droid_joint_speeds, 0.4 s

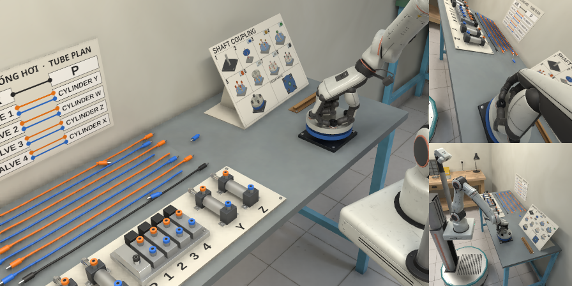R joints 27 9 127 34 60 -134, 482 -58 75, 0 0 -100, 56 83 0, 9, tips 19 44 154, 29 85 156, 9 63 99, -14 59 89, -30 58 80. Torso joints 516. Base. Camera -447 868 880, 73 -39 -56, -50 -87 -4

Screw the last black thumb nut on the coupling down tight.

[0.00, 0.00, 0.00, 0.00, 0.00, 0.00, 0.88, 0.006, -0.011, 0.002, -0.002, 0.010, 0.002, 0.000, 0.000, 0.000, 0.000, 0.000, 0.000, 0.000, 0.000, 0.000, 0.000, 0.000, 0.000, 0.000]
